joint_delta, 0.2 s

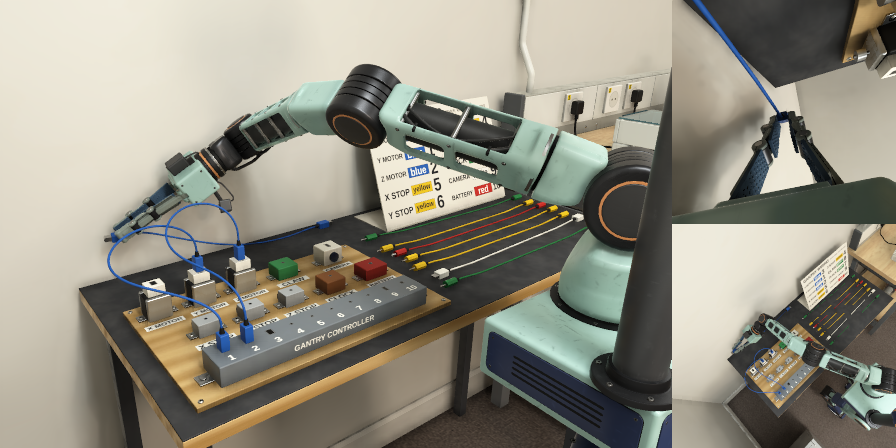R joints -32 73 -41 50 104 68 73, 726 424 112, 19 82 -54, -98 17 -8, 16. Torso joints 307. Base. Camera -309 676 514, 76 -53 -37, -58 -82 -1

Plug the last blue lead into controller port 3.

R501443477525473550498484 B500500500
